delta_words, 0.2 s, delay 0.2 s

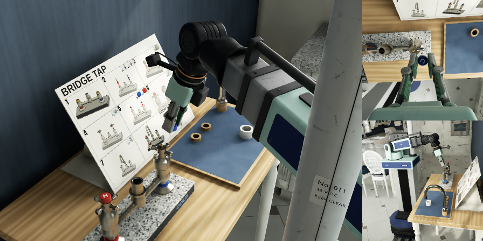R -18 504 755, -27 95 18, 53 -1 85, 20. Camera 724, 0 55 83, 100 0 0

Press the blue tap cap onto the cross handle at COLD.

R left 21 down 27 near 19 ccw 2 tipleft 1 close 20
